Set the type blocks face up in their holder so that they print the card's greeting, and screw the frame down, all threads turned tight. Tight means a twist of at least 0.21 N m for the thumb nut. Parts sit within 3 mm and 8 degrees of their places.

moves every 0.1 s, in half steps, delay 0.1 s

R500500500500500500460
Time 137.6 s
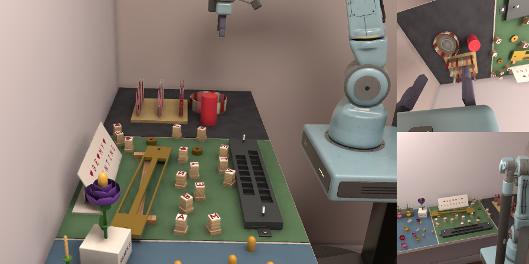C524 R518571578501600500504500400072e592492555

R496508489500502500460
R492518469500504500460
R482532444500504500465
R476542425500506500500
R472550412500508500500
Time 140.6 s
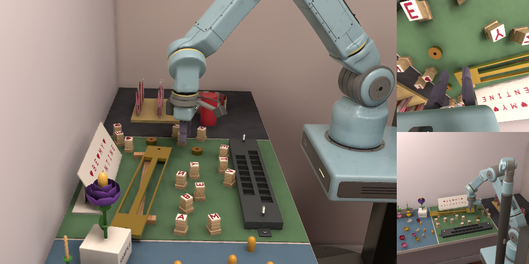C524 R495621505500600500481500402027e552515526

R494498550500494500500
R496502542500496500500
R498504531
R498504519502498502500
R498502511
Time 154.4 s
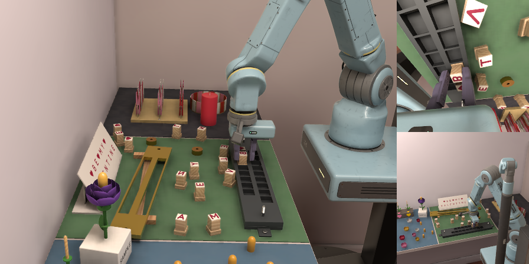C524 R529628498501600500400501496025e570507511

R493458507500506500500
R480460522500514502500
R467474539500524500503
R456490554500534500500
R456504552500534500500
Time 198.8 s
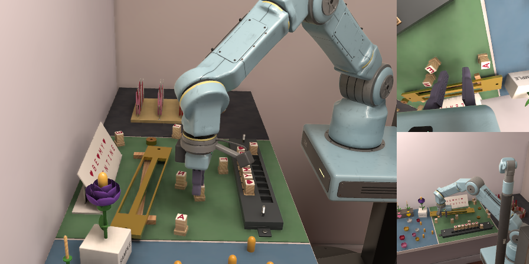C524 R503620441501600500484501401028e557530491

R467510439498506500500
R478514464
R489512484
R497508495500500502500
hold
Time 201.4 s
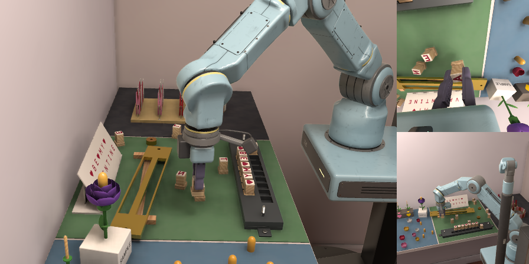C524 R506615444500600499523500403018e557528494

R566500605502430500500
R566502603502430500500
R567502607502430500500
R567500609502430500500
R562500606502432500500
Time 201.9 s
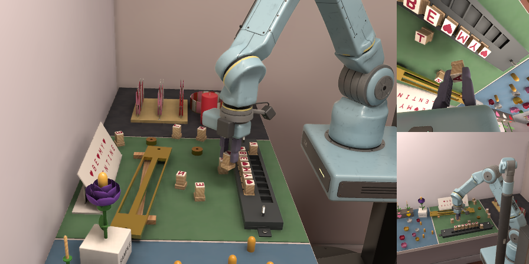C524 R525615473499600500579500438018e565509515

R563502606502432500500
R560504604502432500500
R557508599502434500500
R541518569500454498500
R523526540500474498500
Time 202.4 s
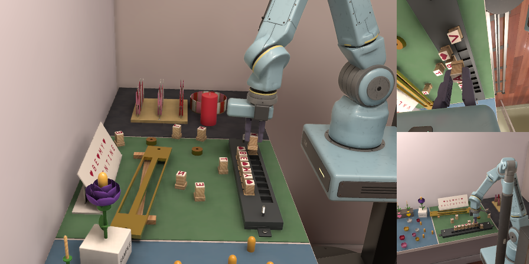C524 R541616501499600500600501496018e574499534

R508524521
R502514508
hold
R500502498
hold
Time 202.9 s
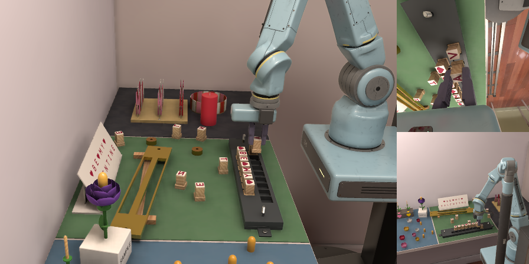C524 R543621505500600500600500504018e572499536

hold
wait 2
R498506500
R498510500
R500512500500498500500
R500512500
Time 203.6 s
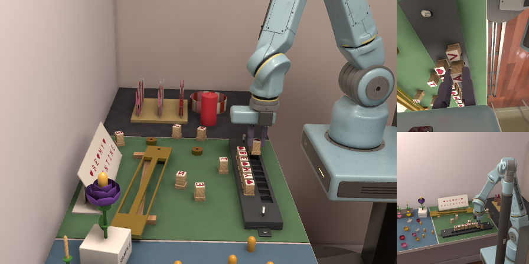C524 R543622505500600500600500504018e571500535

R498512500
R498510500
R500510500
R500512500
R500512500
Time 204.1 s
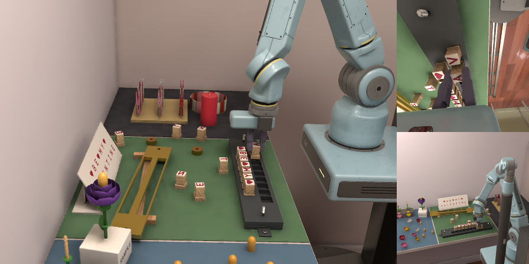C524 R542625505500600500600500504018e569502533

R500510500
R502510500
R502512500
hold
R500500500
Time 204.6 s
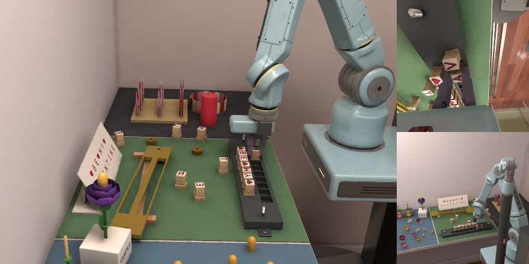C524 R543628505500600500600500504018e566503531

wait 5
R500500500500500500510
R500500500500500500504
hold
R500484500
R498462502500502500505
R482456514502504502500
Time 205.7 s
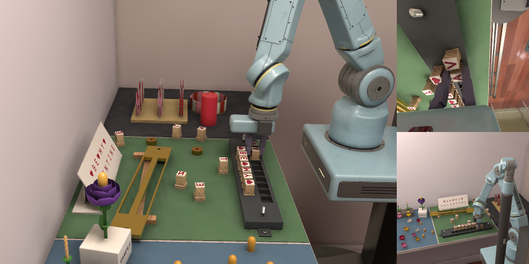C524 R543627505500600500600500504022e567502532

R459466529506508501500
R434480544508512498500
R418494558510516498500
R407500564510518500500
R405502564510516500500
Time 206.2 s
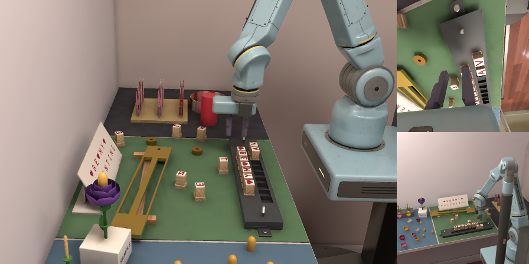C524 R529619514501600506600500495027e568501539

R403500567510516500500
R405502564512516498500
R409502564512516498500
R416504558510516500500
R435508544508512500500
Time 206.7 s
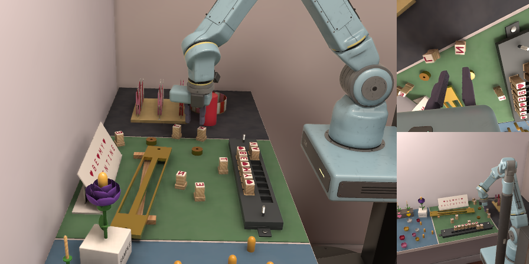C524 R503620532504599515598499479027e554510544

R457514527506508499500
R478514513
R493510504
hold
R500502500
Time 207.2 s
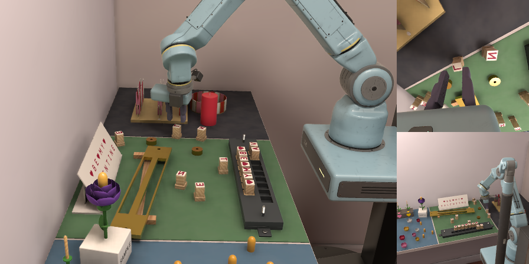C524 R492623539506598519596500473027e547516545

hold
hold
R502520502
R505538503
R501538504
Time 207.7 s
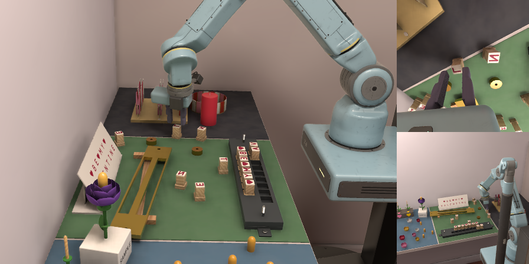C524 R493626540506598519596500473027e546517545

R496526503500500500484
R494514501
hold
hold
hold
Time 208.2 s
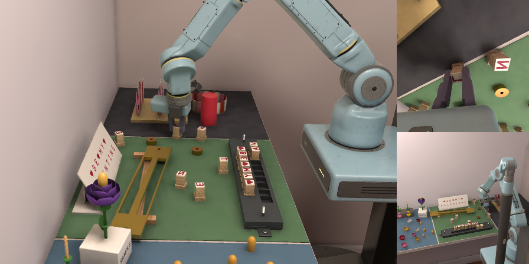C524 R492631540506598519596500473018e543520544

hold
R500496500
R500476500
R504454497500504500500
R512442489500522500500
R520442478500544500500
